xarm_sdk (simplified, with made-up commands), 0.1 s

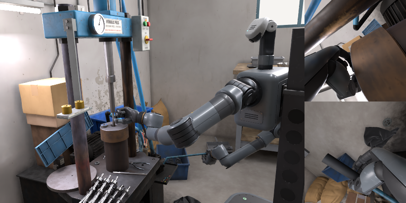R 422 -168 437, 80 -61 0, 4 4 -100, 18, tips 17 30 123, 25 64 124, 6 64 124, -14 64 121. L 635 420 792, 50 86 -2, -84 48 -23, 0, tips 17 -33 108, 25 -55 109, 6 -44 68, -13 -42 61. Base. Camera -315 1150 1168, 66 -71 -24, -74 -67 -4
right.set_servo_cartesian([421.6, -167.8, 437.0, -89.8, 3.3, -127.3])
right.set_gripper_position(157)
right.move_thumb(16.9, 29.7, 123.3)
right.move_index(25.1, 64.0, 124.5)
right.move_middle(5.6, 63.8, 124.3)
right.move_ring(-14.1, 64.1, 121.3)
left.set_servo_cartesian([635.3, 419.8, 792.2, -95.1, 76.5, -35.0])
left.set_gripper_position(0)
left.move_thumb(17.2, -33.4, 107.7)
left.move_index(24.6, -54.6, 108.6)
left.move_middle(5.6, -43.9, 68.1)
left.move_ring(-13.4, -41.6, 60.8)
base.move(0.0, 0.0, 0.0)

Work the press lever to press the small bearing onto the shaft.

right.set_servo_cartesian([420.7, -168.7, 433.1, -89.9, 3.2, -127.3])
right.set_gripper_position(27)
right.move_thumb(18.2, 40.5, 121.3)
right.move_index(25.5, 64.8, 125.0)
right.move_middle(5.6, 63.9, 124.4)
right.move_ring(-14.0, 64.2, 121.3)
left.set_servo_cartesian([636.4, 419.3, 791.4, -95.2, 76.5, -35.2])
left.move_thumb(16.7, -32.4, 107.7)
left.move_index(24.6, -55.6, 108.5)
left.move_middle(5.6, -43.9, 67.7)
left.move_ring(-13.4, -41.6, 60.9)
